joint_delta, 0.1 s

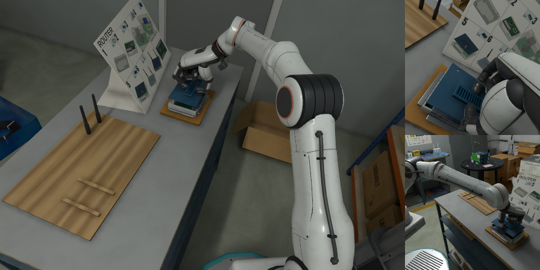R joints 84 43 64 19 69 -95, 263 -708 70, 0 0 -100, 91 -41 0, 13, tips 24 42 155, 26 88 157, 9 64 89, -15 60 80, -31 59 72. Torso joints 438. Camera 360 102 726, -14 -66 -74, -99 8 11

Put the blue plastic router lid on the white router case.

R500494514506488495487t501509497i501492496m500499500r500500500l501500501
